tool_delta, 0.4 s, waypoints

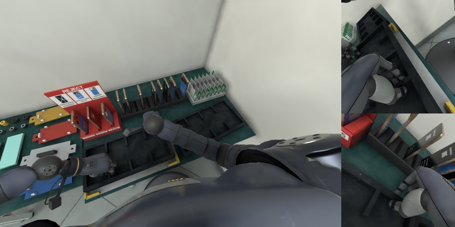R -104 611 293, 4 100 -3, -35 4 94, 3, tips 16 33 125, 16 60 126, 6 44 69, -10 41 61, -21 40 55. L -271 616 74, 3 100 -3, -95 2 -30, 8, tips 16 -33 125, 24 -56 126, 6 -56 126, -10 -41 61, -21 -40 55. Base. Camera 674, 0 85 52, 100 0 0

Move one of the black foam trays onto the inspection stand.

R501501523500500500497t500504499i500497499m500500500r500500500l500500500 L500500523500500500492t500496499i499503499m500502499r500500500l501500500 B500500500
